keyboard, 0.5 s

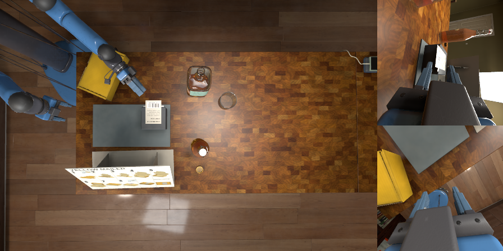R -569 1054 80, 19 98 -9, -40 0 -92, 60. L -213 1062 179, 63 30 -71, -6 -90 -43, 40. Base. Camera 1175, 1 100 2, 100 -1 0

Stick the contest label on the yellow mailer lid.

L> d4 f2 s2 k5 q1 j3
